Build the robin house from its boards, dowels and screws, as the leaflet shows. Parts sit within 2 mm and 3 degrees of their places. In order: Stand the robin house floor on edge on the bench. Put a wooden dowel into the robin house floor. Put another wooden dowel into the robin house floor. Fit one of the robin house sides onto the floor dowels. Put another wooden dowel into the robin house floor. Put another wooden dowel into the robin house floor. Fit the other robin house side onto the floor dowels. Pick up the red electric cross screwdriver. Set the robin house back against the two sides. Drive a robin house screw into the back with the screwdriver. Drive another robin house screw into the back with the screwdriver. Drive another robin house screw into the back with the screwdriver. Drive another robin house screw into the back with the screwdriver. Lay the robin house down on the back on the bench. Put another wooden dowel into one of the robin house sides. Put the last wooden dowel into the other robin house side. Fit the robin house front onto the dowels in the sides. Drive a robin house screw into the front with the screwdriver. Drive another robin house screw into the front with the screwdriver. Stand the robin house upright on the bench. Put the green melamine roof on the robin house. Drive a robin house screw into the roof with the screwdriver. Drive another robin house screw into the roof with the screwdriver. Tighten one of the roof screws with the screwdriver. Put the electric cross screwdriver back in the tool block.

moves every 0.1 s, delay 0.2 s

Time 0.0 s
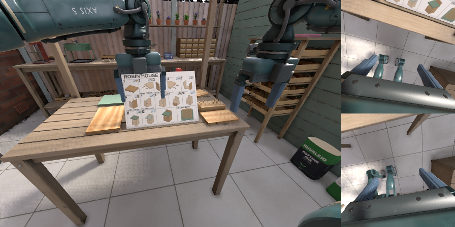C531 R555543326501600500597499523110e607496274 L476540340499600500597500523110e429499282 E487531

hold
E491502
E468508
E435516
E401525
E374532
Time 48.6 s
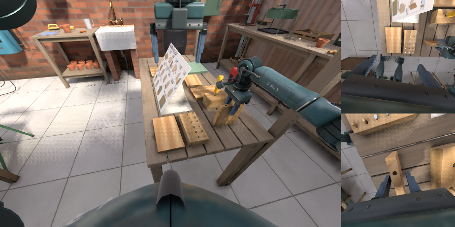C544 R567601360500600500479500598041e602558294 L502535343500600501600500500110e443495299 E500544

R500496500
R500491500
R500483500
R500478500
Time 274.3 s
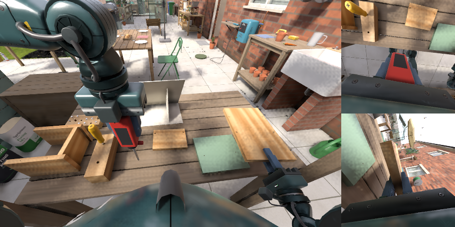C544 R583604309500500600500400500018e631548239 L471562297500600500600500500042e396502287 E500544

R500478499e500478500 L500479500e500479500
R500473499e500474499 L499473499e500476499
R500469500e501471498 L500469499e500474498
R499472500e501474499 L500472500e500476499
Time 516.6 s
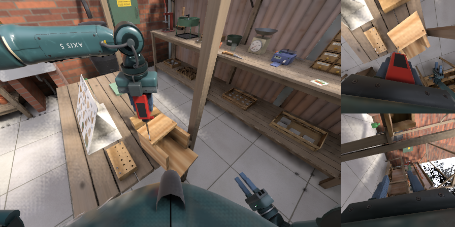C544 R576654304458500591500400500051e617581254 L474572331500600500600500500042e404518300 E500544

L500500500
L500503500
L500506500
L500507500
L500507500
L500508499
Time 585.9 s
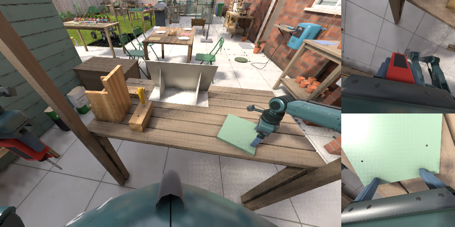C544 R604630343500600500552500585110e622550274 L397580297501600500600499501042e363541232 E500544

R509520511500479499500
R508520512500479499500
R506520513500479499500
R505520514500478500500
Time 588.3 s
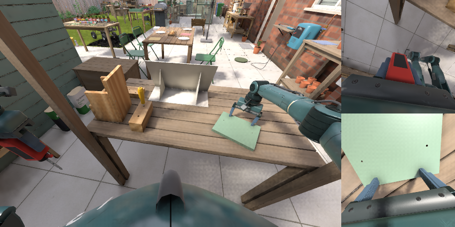C544 R597630373501600500419500558110e594557301 L397579297501600500600499501042e363541232 E500544

hold
R499521497
R498520495499497500500
R496520490499495499500
R492521482499491499500
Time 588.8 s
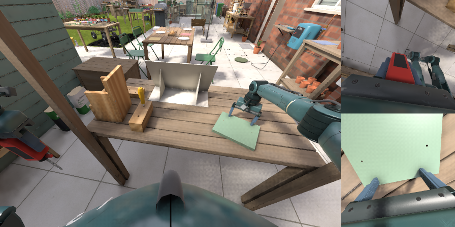C544 R597630373501600501418500557110e594557301 L397579297501600500600499501042e363541232 E500544

R492521474499489499500
R492521470499488500500
R491521468498487500500
R489521466498486500500
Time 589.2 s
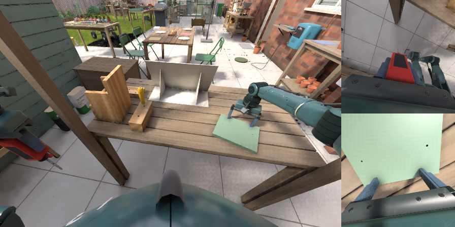C544 R594630368501600501413500549110e601556296 L397579297501600500600499501042e363541232 E500544

R488522464498486500500
R488522463498487500500
R489522464497488500500
R491522467496489500500
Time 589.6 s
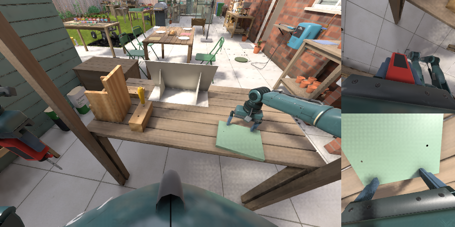C544 R589630357501600503405500532110e611555287 L397579297501600500600499501042e363541232 E500544

R493522472497491500500
R496522478497493499500
R498522483
hold
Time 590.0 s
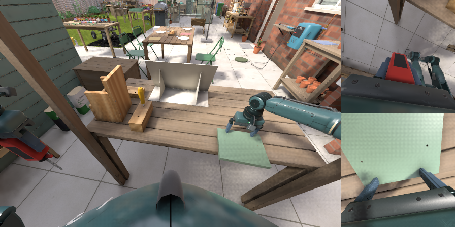C544 R585630347501600503402500518110e616554281 L397579297501600500600499501042e363541232 E500544

hold
hold
R501512494498499500500
R500503499499500500500
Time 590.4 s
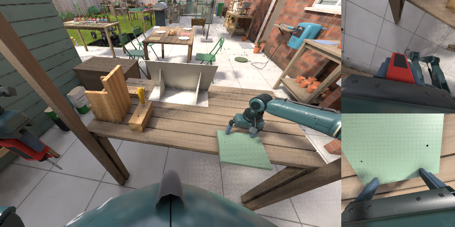C544 R584630346501600504401500515110e617554280 L397579297501600500600499501042e363541232 E500544

R501497502502499499500
R501492502503498498460
R501483498506494495460
R501477496510489492460
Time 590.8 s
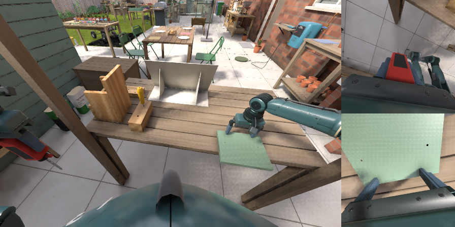C544 R584629345501600504401501514109e617554279 L397579297500600500600500501042e362541231 E500544

R501474495514485489460
R501475494516483487463
R501474493518483485500
R500474491519483484500
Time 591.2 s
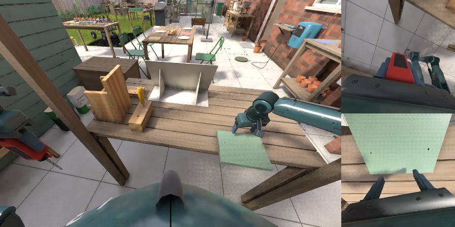C544 R584619343511597522401512498073e621550274 L397579297500600500600500501042e363541231 E500544

R500477487520482482500
R499481483519482481500
R499489477517483480500
R501498473515484480500
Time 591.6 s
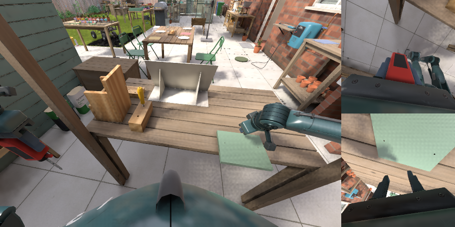C544 R584609339524582552410539480050e626547264 L397579297500600500600500501042e363541231 E500544

R505508467512484477500
R509514464511485476500
R506518462510485476500
R500520462510484478500
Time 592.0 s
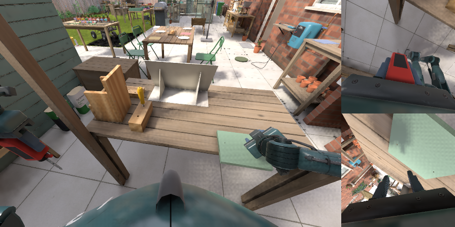C544 R585609326530561573432568472050e629548254 L397579297500600500600500501042e363541231 E500544

R489521467512484481500
R481523471513484484500e490528515
R479526477515486484500e484539522
R483528480517488482500e481547515
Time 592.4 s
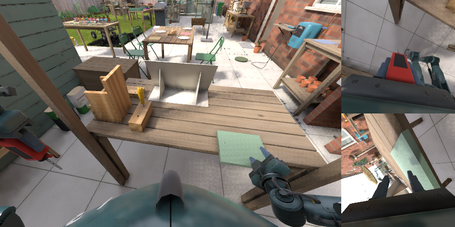C544 R583618311527539588461588473050e630553249 L397579297500600500600500501042e363541231 E500544

R488528484516490482500e481546503
R493523488514493483500e484538495
R496517492511495486500e488526493
R498511495507497491500e492516495
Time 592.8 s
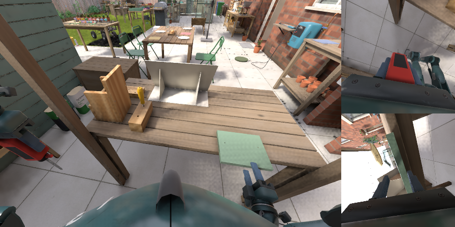C544 R577629303519511598488599491050e623570255 L397579297500600500600500501042e363541231 E500544

R500506498503499495500
hold
R500500500
hold
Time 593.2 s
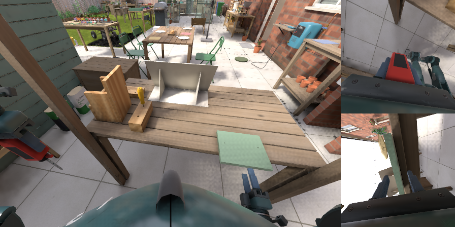C544 R576633301516500599500600500050e619578253 L397580297500600500600500501042e363541231 E500544

hold
hold
R501500504
R502499508500500500490
R503498515
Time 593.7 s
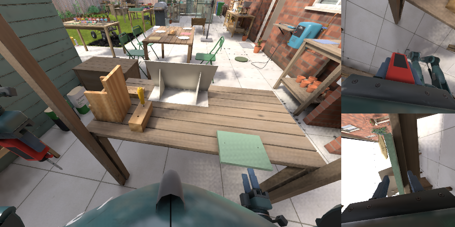C544 R576633301516500599500600500050e619578253 L397580297500600500600500501042e363541231 E500544

R503498520500500501484
R504499523
R504499523
R503499520
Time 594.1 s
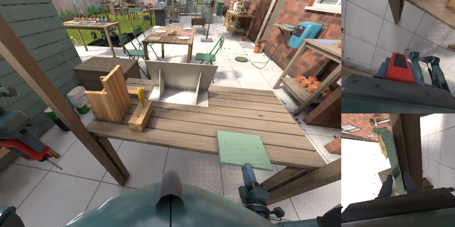C544 R577632308516500599500600500030e619577254 L397580297500600500600500501042e363541231 E500544

R503498515
R502499509
R501500505
hold
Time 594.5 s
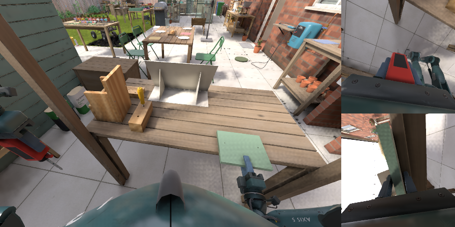C544 R579632315516500599500600500030e620576256 L397580297500600500600500501042e363541231 E500544

hold
R500500500500500500470
hold
hold
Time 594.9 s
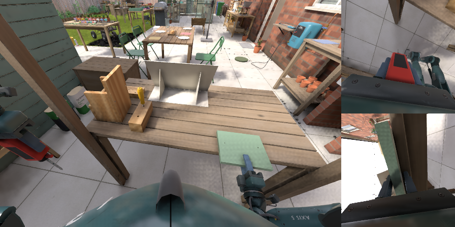C544 R579632316516500599500600500030e620576256 L397580297500600500600500501042e363541231 E500544

hold
hold
hold
R500496500
R500491500
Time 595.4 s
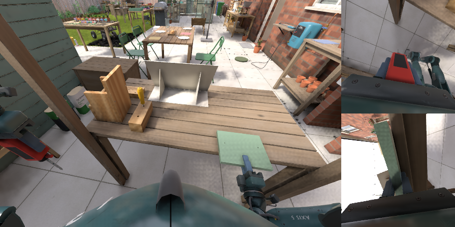C544 R579632316516500599499600500018e620576256 L397580297500600500600500501042e363541231 E500544

R500483500501500502500
R499476500502500506500
R499473501503500513500
R499474501505500520500
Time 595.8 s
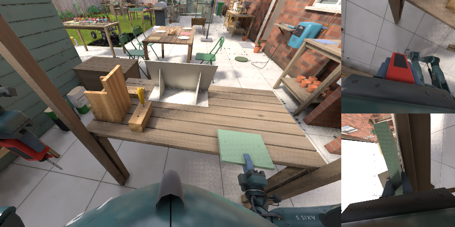C544 R579628316516502599497600499018e621573255 L397580297500600500600500501042e362541231 E500544

R498476501506500526500
R497477500506500530500
R497477500506499531500e506487496
R498477500506499532500
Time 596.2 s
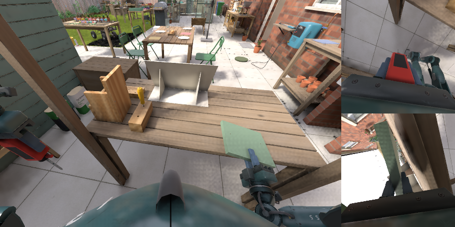C544 R578617316515502599466594503018e625567252 L397580297500600500600500501042e362541231 E500544

R497477501507498532500
R497476501507498532500
R497475501506497533500
R496474501506496533500
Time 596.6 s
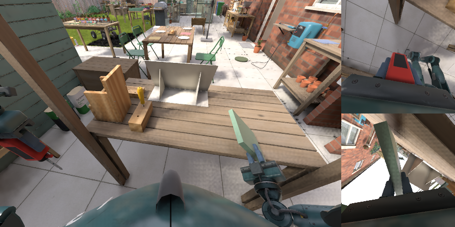C544 R577608317512502599427567508018e627561250 L397579297500600500600500501042e362541231 E500544

R494474501506495533500
R493475502506495532500
R493477503505495532500
R493478504505494533500
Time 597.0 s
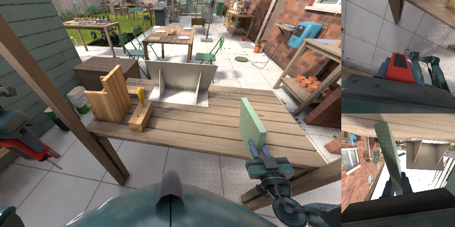C544 R575598317506500600403524506018e630554245 L397579297500600500600500501042e362541231 E500544

R494481505504493532500
R494483506503493532500
R495488506502494532500
R494492504502495532500
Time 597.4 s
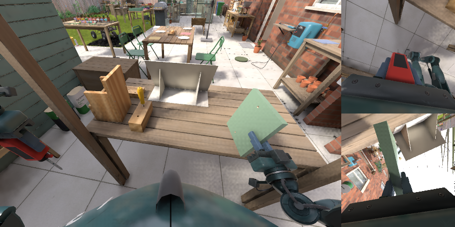C544 R572589319497497600403477497018e631549242 L397579297500600500600500501042e363541231 E500544

R492499501500497532500
R489505499499498532500
R489508498498499533500
R489510497498500532500e496514514
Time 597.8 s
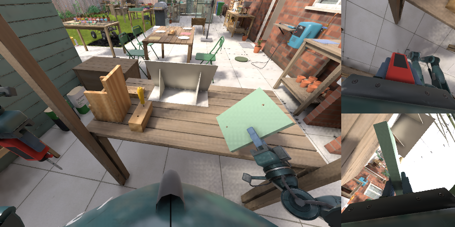C544 R569587320493496600424435492018e631548242 L397579297500600500600500501042e362541231 E500544

R492512498498502532500e495516514
R493514499499502533500e494519512
R496517499498502531500e495516509
R497515500499502527500
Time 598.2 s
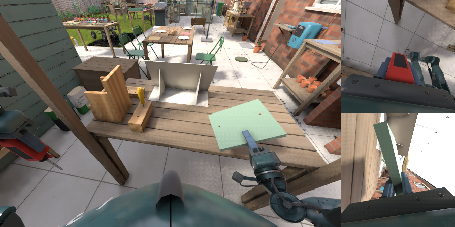C544 R565593319496497600463407496018e630555247 L397580297500600500600500501042e363541231 E500544

R499512500499501520500
R499508500500500512500
R500503500500500506500
hold
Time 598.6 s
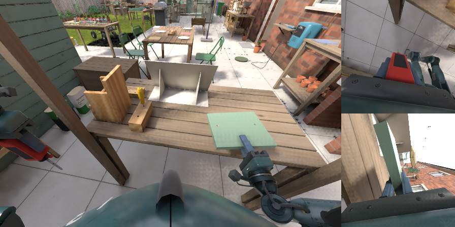C544 R564599319499500600497400500018e628560250 L397580297500600500600500501042e363541231 E500544

hold
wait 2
R500496500 L500497500
R500491500e500493500 L500491500e500491500
R500483500e499485501 L500483500e500482500
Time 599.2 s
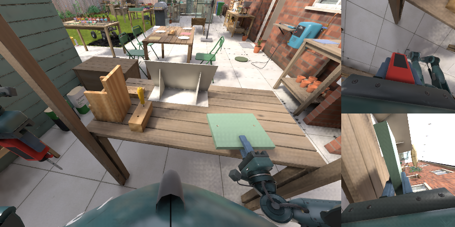C544 R564599319499501600500400501018e627561250 L397580297500600500600500501042e363541231 E500544

R500476499e500479500 L500476500e500477500
R500473499e501478499 L500473500e500478501
R500477500e500481499 L500477499e500482501
R500480500e499482500 L500480499e500482500
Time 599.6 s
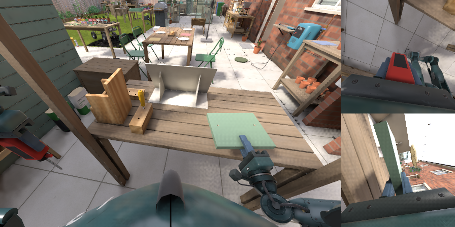C544 R564599319499501600500400501018e628560250 L397579297500600500600500501042e362540231 E500544

R500480500e499481501 L500480500e500480500
R500479500e499481501 L500480499e500479500
R500479500e500481500 L500479500e500480500
R500480500e499482500 L500480500e500481500
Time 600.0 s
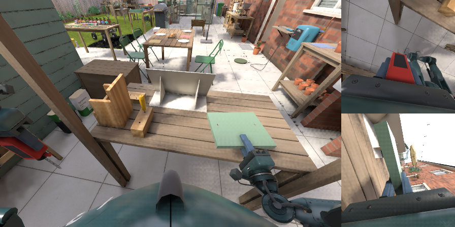C544 R564598319499501600500400501018e628560249 L397578297500600500600500501042e362540231 E500544

R500485499e498484502 L500485500e500481499
hold
hold
hold
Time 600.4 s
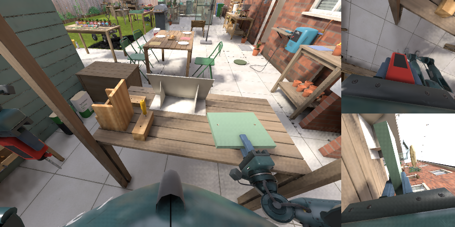C544 R564599319499501600500400501018e628560250 L397579297500600500600500501042e362541231 E500544

hold
hold
hold
B500503499
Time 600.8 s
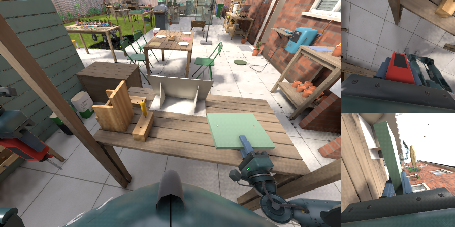C544 R564599319499501600500400501018e627561250 L397579297500600500600500501042e362541231 E500544

R500498500 B499507498
B499513496
B498517494
B498522492
L500499499 B498525491
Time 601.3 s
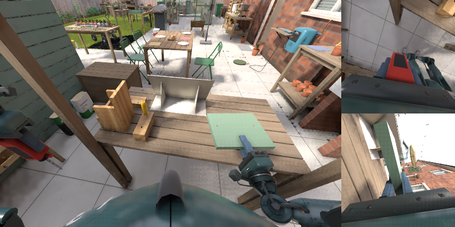C544 R564599319499501600500400501018e627561250 L397579297500600500600500501042e362541231 E500544

B498529490
B497532489
B497535488
B497537487
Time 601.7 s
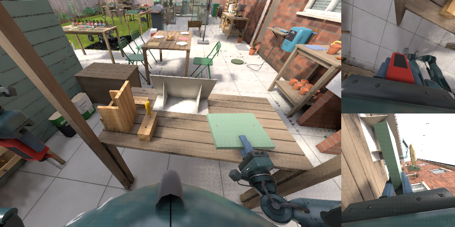C544 R564599319499501600500400501018e627561250 L397579297500600500600500501042e362541231 E500544

B497537487
B497538486
B497538487
B497538487
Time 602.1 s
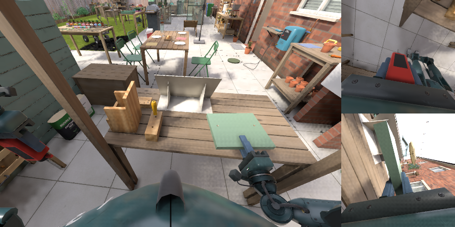C544 R564599319499501600500400501018e628561250 L397579297500600500600500501042e363541231 E500544

B496537487
B497535487
B497532489
B498529490
